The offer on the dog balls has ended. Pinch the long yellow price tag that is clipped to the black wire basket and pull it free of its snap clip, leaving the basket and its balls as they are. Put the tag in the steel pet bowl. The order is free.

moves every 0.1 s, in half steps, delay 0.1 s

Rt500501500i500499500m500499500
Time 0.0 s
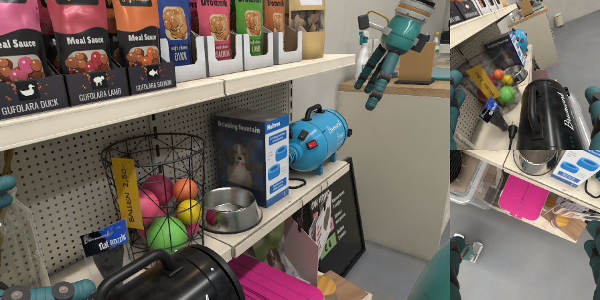C518 R567530424463592516527494596126t500425646i512574647m488574647e647514385 L450542323553518583572542445126t500575645i512426647m488426647e441580222

R498500500498502500500t500509500i500491500m500491500
R494502498494506500500t500512500i500488500m500488500
R484504494486514500500t500511499i500489499m500489499
R476506491478520500500t500508499i500490499m500490499
R466508487468528501500t500506500i500489500m500489500
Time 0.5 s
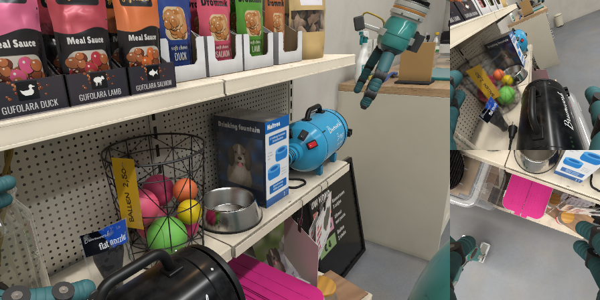C518 R565530423464593512534501594105t500438646i512560647m488560647e645513387 L450542323553518583572542445126t500575645i512426647m488426647e441580221

R460510485462536501500t500506500i500488500m500488500
R456512483458540501500t500506500i500488500m500488500
R452512483456540501500t500507500i500488500m500488500
R452512481454542501500t500508500i500488500m500488500
R454514483454542499500t500509500i500488500m500488500
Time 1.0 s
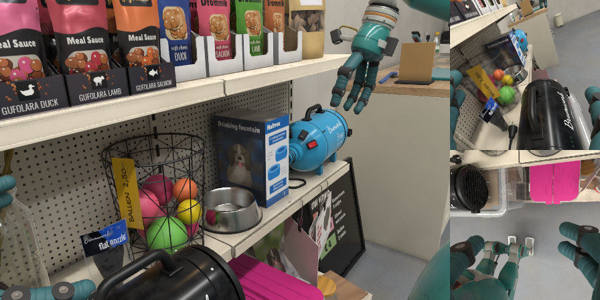C518 R552534418464592486566536566075t500449646i512541647m488541647e635513398 L450542323553518583572542445126t500575645i512426647m488426647e441580222

R454512483456542499500t500509500i500488500m500488500e473522535
R454512483456542499500t500509500i500488500m500488500
R454512483456542499500t500509500i500488500m500488500
R454512483454540497500t500512500i500488500m500488500
R454512483454540497500t500512500i500489500m500489500
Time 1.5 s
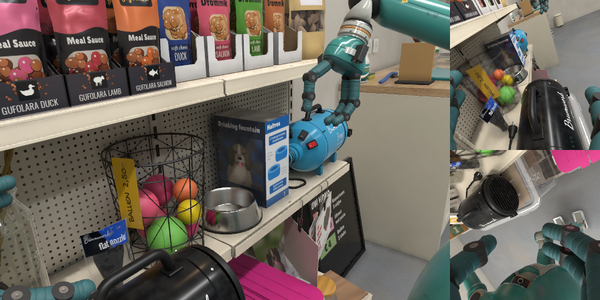C518 R541537413457584467583551522046t500462646i512525647m488525647e630518405 L450542323553518583572542445126t500575645i512426647m488426647e441580222

R452514483454540495500t500512500i500495500m500495500
R452512483454538495500t500512500i500495500m500495500
R452512483454538495500t500513500
R454510483454538493500t500504499i500495499m500495499
R454510483452538491500t500511495i500489496m500489496
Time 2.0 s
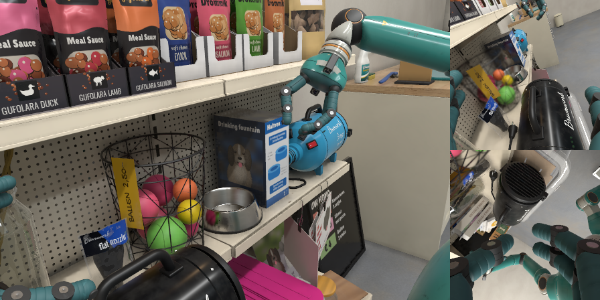C518 R528540408446568451584545470017t500481646i512515647m488515647e626523409 L450542323553518583572542445126t500575645i512426647m488426647e441580222

R452512485452536491500t500504499i500498499m500498499
R452512487452536493500t500509498i500496499m500496499
R454510485450534493500t500498502i500506502m500506502
R456508485450534491500t500497502
R454510485450532491500
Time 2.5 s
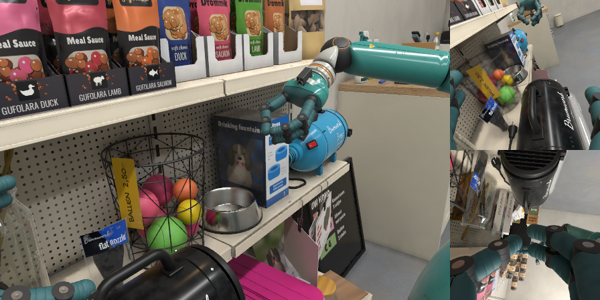C518 R514542403432547444567510427010t500486644i512513646m488513646e624528412 L450542323553518583572542445126t500575645i512426647m488426647e441580222

R454510485450532493500
R456510485450532493500
R458510485450532493500
R458510487448532495500
R458510487448532495500
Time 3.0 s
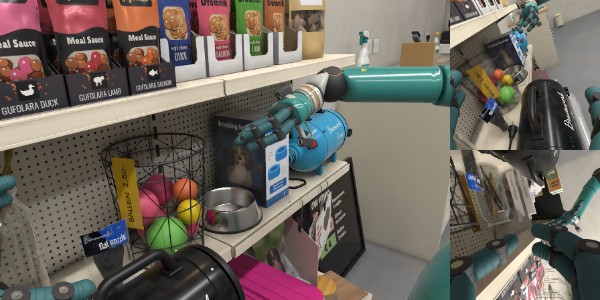C518 R503544399420528448545472415013t500484645i512515646m488515646e624530413 L450542323553518583572542445126t500575645i512426647m488426647e441580222

R458510487448530495500
R458510487448530497500
R460508489448530497500
R460508491448530499500
R462506491446528499500
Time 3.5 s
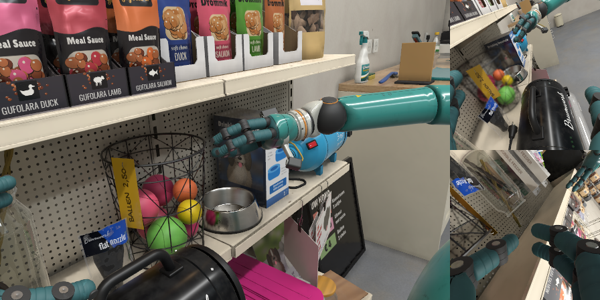C518 R492546397407509463521431431013t500484645i512515646m488515646e622537416 L450542323553518583572542445126t500575645i512426647m488426647e441580222

R462508491446528499500
R462506491446528499500
R464506491446528499500
R466506493448526499500e454572515
R466506495446526497500e440578511
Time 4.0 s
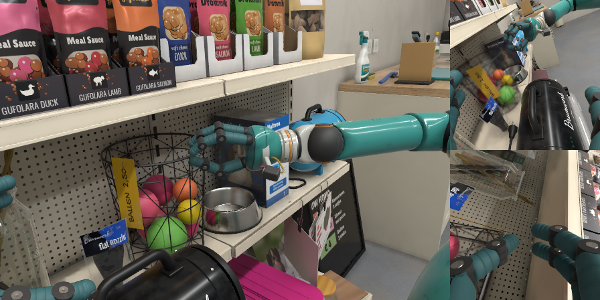C518 R482548394401498487506405471013t500484645i512515646m488515646e614551421 L450542323553518583572542445126t500575645i512426647m488426647e441580222

R466504497446528497500e434578509
R466502497446528497500
R466502499444528497500
R466502501444528499500
R466500501446528499500
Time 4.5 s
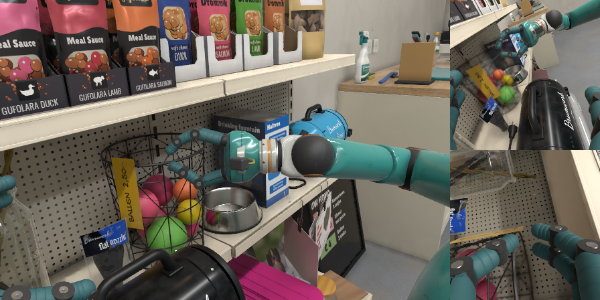C518 R472549394401501513502402521013t500484645i512515646m488515646e594571422 L450542323553518583572542445126t500575645i512426647m488426647e441580222

R468500503446528499500
R472500503452526499500e414526480
R478500504462522499500e430512482
R486500504472514497500e450508485
R490500502482508498500e468506489
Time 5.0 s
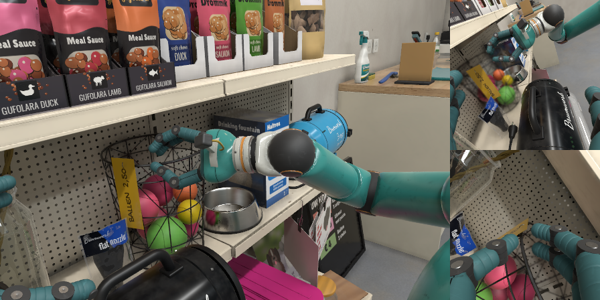C518 R465550395406512532510420559013t500484645i512515646m488515646e571582417 L450542323553518583572542445126t500575645i512426647m488426647e441579221

R496498502492504500500e484502496
hold
R500500500
hold
hold
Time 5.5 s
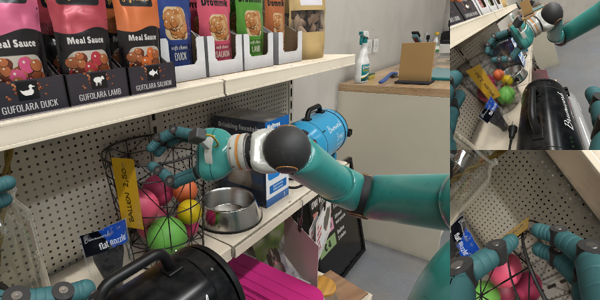C518 R464549395407514533511423563013t500484645i512515646m488515646e566583416 L450542323553518583572542445126t500575645i512426647m488426647e441580222

R494502502
R488504506
R476504511
R466504517500498500500
R460506517
R462506515
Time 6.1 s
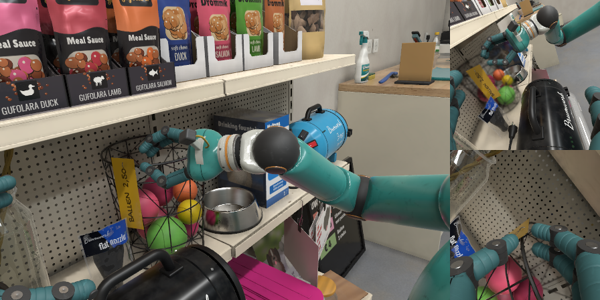C518 R459550397407514533511423563013t500484645i512515646m488515646e564583415 L450542323553518583572542445126t500575645i512426647m488426647e441580222

R466504513e484494496
R470502511e488492498
R476500509
R482502506
R490500504
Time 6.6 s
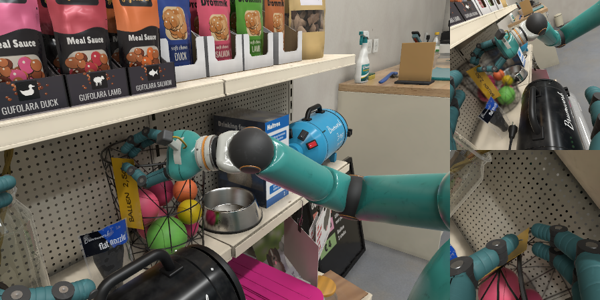C518 R450551401407514533511423563013t500484645i512515646m488515646e560582414 L450542323553518583572542445126t500575645i512426647m488426647e441579221

hold
hold
hold
Rt500505500i500495500m500495500
hold
Rt500505500i500495500m500495500
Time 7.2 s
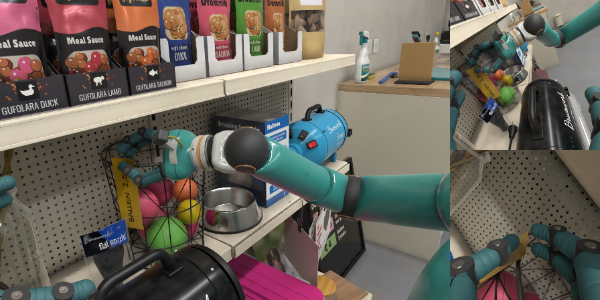C518 R449551401406514533510423563009t500487645i512513647m488513647e559582413 L450542323553518583572542445126t500575645i512426647m488426647e441580221

Rt500505500i500495500m500495500
Rt500505500i500495500m500495500
Rt500505500i500495500m500495500
Rt500502499i500498499m500498499
Rt500505497i500496498m500496498
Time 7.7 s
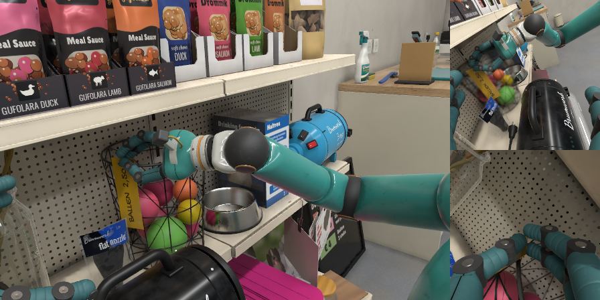C518 R449551401406514533510423563000t500493646i512505646m488506647e559582413 L450542323553518583572542445126t500575645i512426647m488426647e441580221

Rt500505497
Rt500504498i500498499m500498499
Rm500497499
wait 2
R502496500
R502494500
R502490500
R502490498
R502490498
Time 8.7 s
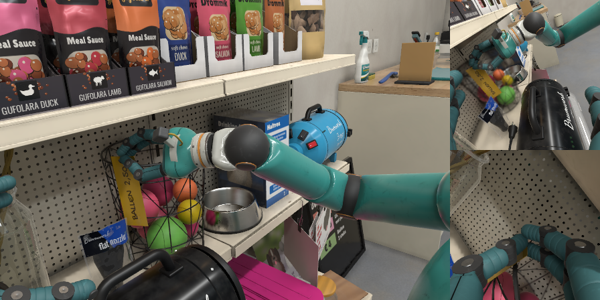C518 R449550401407514533511423563000t500494644i512504645m488505646e559581414 L450542323553518583572542445126t500575645i512426647m488426647e441580221

R500492498t500503499
R500494498
hold
hold
hold
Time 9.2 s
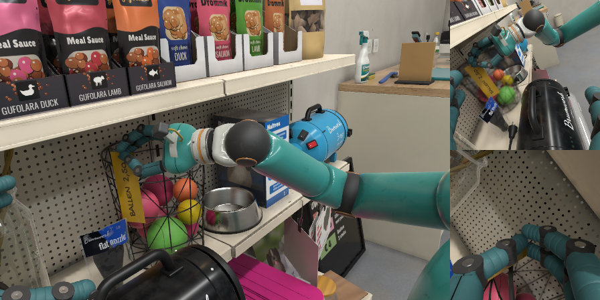C518 R450548401406514533511423563000t500495645i512504645m488505646e558580414 L450542323553518583572542445126t500575645i512426647m488426647e441580221

R504502496
R512502492
R524500489
R534500485500498500500
R540502481504492498500
R544504483508488496500e548490521
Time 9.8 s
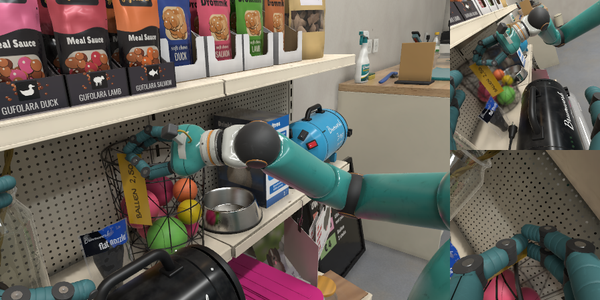C518 R454548398406514532510423563000t500495645i512504645m488505646e561581414 L450542323553518583572542445126t500575645i512426647m488426647e441580221

R542504487514482494500
R536506489516476492500
R534506491518474490500
R536510495518474488500
R540512501518476484500
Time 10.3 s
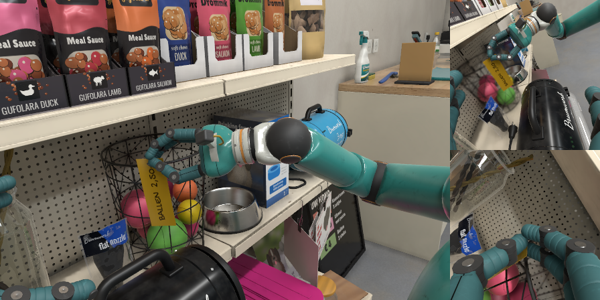C518 R465550394403516517495416554000t500495645i512504645m488505646e577576420 L450542323553518583572542445126t500575645i512426647m488426647e441580222

R542514503518476484500
R544518509518478482500
R546520517520480480500
R545522525522482480500
R545526531526484483500
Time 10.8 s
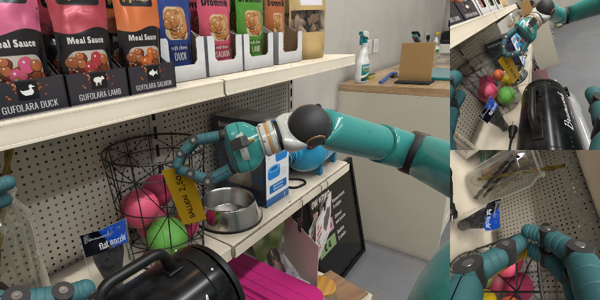C518 R477554396405530500472410534000t500495645i512504645m488505646e598561424 L450542323553518583572542445126t500575645i512426647m488426647e441580222

R545530539528486483500
R543530545530486483500
R539532551530486485500
R535534555532486487500
R529534559532488487500
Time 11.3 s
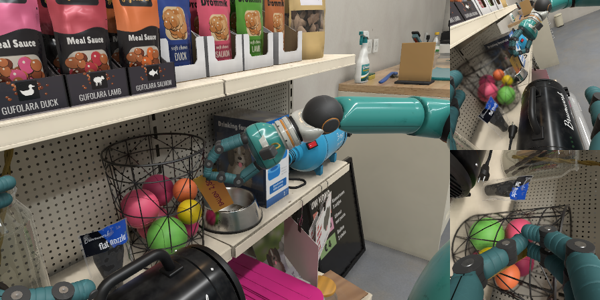C518 R489562407410544497456411505000t500495645i512504645m488505646e615545420 L450542323553518583572542445126t500575645i512426647m488426647e441580222

R525534561532488489500
R519536562532488491500m500497498
R513538566532488491500
R503538566532488493500e492516506
R497540566530488495500m500497499e490522508
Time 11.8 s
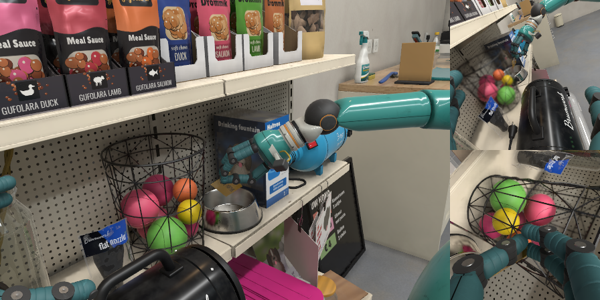C518 R495572424415553502448418474000t500495645i512504645m488505646e619541418 L450542323553518583572542445126t500575645i512426647m488426647e441580222

R491534560526488497500
R489530550522490498500
R489520534514492498500
R494512520508496498500
R496504510
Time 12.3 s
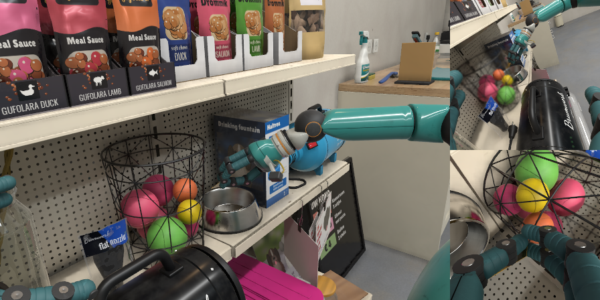C518 R493581438416555505450428452000t500495645i512504645m488505646e615548420 L450542323553518583572542445126t500575645i512426647m488426647e441580222

R500502502502500500500
R500500500
hold
hold
hold
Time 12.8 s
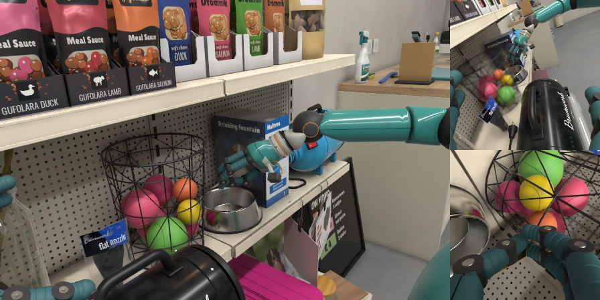C518 R492582439417555505450429451000t500495645i512504645m488505646e615549420 L450542323553518583572542445126t500575645i512426647m488426647e441580222

R500508502500502502500
R502518502500504506500
R502532504498506510500
R502542506498508512500
R502546506498508510500
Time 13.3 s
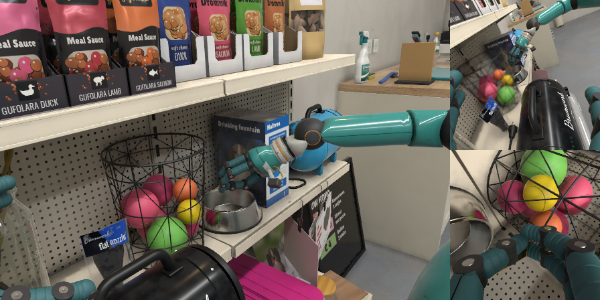C518 R493586440415552507452427452000t500495645i512504645m488505646e616550420 L450542323553518583572542445126t500575645i512426647m488426647e441580222

R502542504498506508500
R500532504498504504500
R500524504
R500516504
R502510502
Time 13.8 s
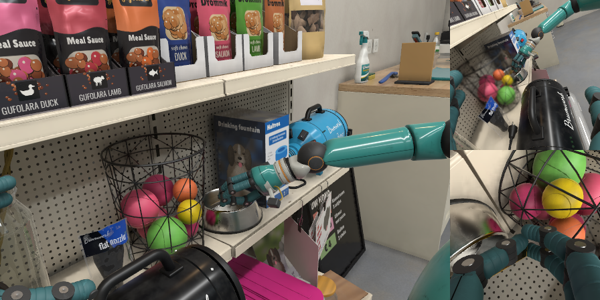C518 R493595441412547511454423456000t500495645i512504645m488505646e617555420 L450542323553518583572542445126t500575645i512426647m488426647e441580222

hold
hold
hold
Rt500501500i500499500m500498500
Rt500499500i500499500m500499500
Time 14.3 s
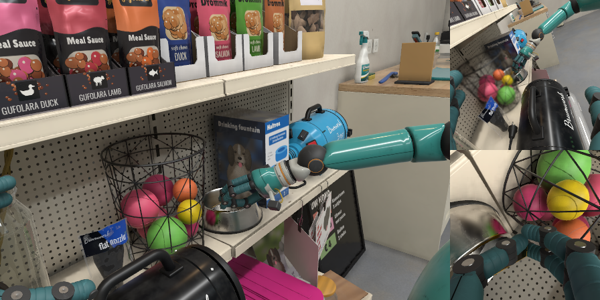C518 R493597441412547511454423456000t500495645i512504645m488505646e617556420 L450542323553518583572542445126t500575645i512426647m488426647e441580222

Rt500499500i500502500m500502500
Rt500497500i500503500m500503500
Rt500496500i500505500m500505500
Rt500492500i500507500m500508500
Ri500507500m500506500
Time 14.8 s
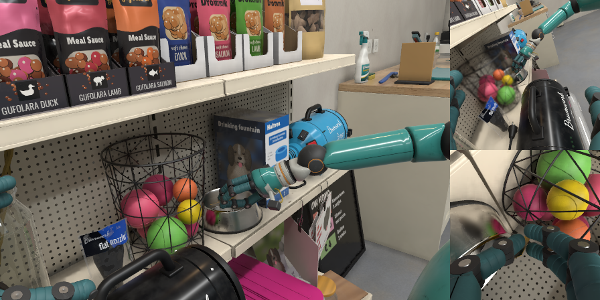C518 R493597441412547511454423456001t500491645i512508646m488509646e617556420 L450542323553518583572542445126t500575645i512426647m488426647e441580222

Rt500495500m500504500
Ri500503501
Ri500502501m500501500
R502502500
R508504500
R518508500
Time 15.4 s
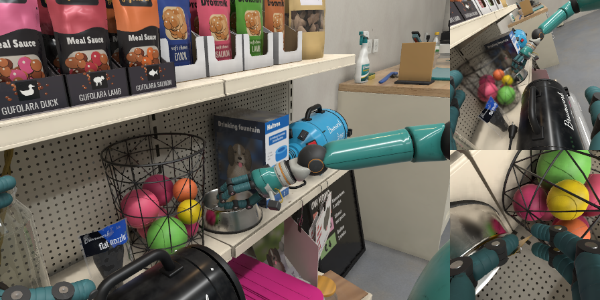C518 R493597441412547511454423456013t500484645i512515646m488514646e617555420 L450542323553518583572542445126t500575645i512426647m488426647e441580222

R528510501
R538506505t500491500i500509500m500509500
R548494513t500484500i500516500m500516500
R552482521
R547474525t500492500
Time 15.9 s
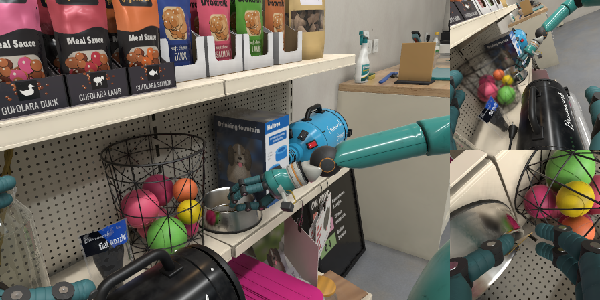C518 R502598443412547511454423456028t500476645i512522647m488522646e622549417 L450542323553518583572542445126t500575645i512426647m488426647e441580222

R543472525
R543470525e532488481
R545468525500498500500e532496481
R547466527
R539474525
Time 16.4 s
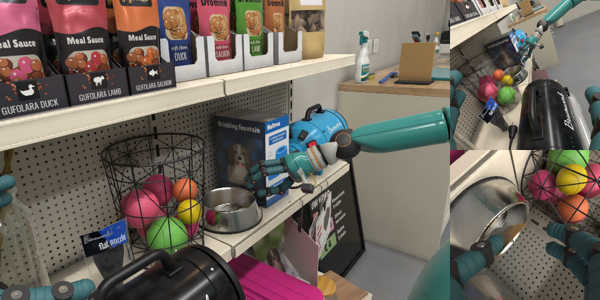C518 R515590450412547511454423456045t500469645i512530647m488530646e631544412 L450542323553518583572542445126t500575645i512426647m488426647e441579222

R528482519
R512490508
R504496502
hold
hold
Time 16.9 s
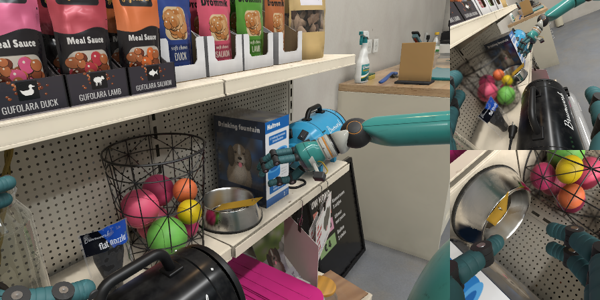C518 R521585454412547511454423456045t500469645i512530647m488530646e636547410 L450542323553518583572542445126t500575645i512426647m488426647e441580222

R508496496t500496500i500504500m500504500
R518490490t500492500i500508500m500508500
R536482485i500507500
R548472481e545514469 Le500500498
R556470479e549518465
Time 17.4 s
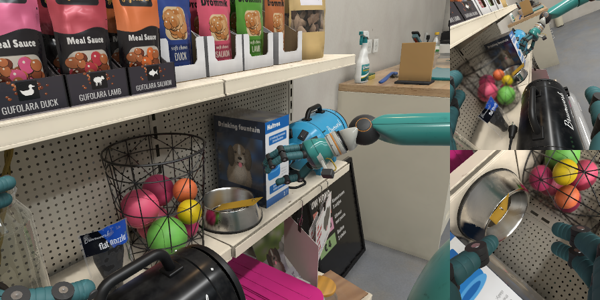C518 R527582452412547511454423456058t500462645i512537647m488537646e640549407 L449542323553518583572542445126t500575645i512426647m488426647e441580222

R552472481e543520465 Le500498498
R538480487e529512477
R522490490e514510486
R508494496e506506494
R502498498
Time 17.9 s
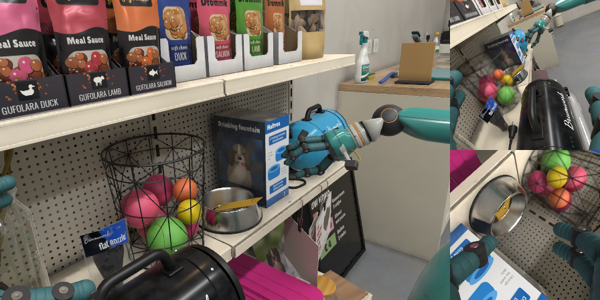C518 R538577448412547511453423456060t500461645i512538647m488538646e650553399 L450542323553518583572542445126t500575645i512426647m488426647e441579221

hold
hold
hold
hold
hold
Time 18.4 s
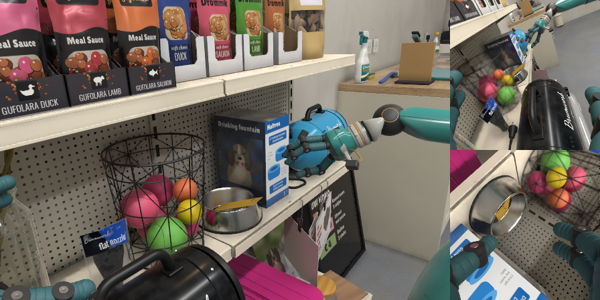C518 R538577448412547511454423456060t500461645i512538647m488538646e650553399 L450542323553518583572542445126t500575645i512426647m488426647e441579221

hold
hold
hold
hold
hold
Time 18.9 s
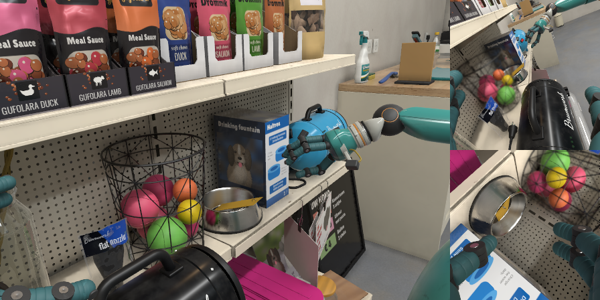C518 R538577448412547511454423456060t500461645i512538647m488538646e650553399 L450542323553518583572542445126t500575645i512426647m488426647e441579221

done
